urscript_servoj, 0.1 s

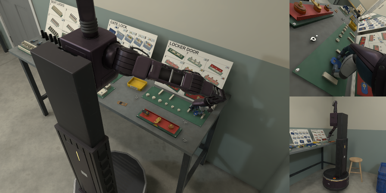R joints 56 47 -105 35 -29 67 51, 428 -361 812, 0 0 -100, 0 100 0, 9, tips 15 23 91, 16 53 92, 5 37 58, -8 34 51, -18 33 47. Torso joints 782. Base. Camera -494 -653 1803, 59 43 -68, 58 -81 0
servoj([0.9715, 0.8219, -1.8334, 0.6070, -0.5115, 1.1635, 0.8868])
rq_move(226)
set_thumb([0.015, 0.023, 0.091])
set_index([0.016, 0.053, 0.092])
set_middle([0.005, 0.037, 0.058])
set_ring([-0.008, 0.034, 0.051])
set_little([-0.018, 0.033, 0.047])
set_torso([0.782])
set_base([0.000, 0.000, 0.0000])

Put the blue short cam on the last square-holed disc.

servoj([0.9801, 0.8359, -1.8375, 0.6372, -0.5169, 1.1517, 0.8977])
rq_move(255)
set_thumb([0.015, 0.030, 0.088])
set_index([0.017, 0.045, 0.089])
set_middle([0.005, 0.037, 0.055])
set_ring([-0.009, 0.034, 0.049])
set_little([-0.017, 0.034, 0.045])
set_base([0.000, 0.000, 0.0004])
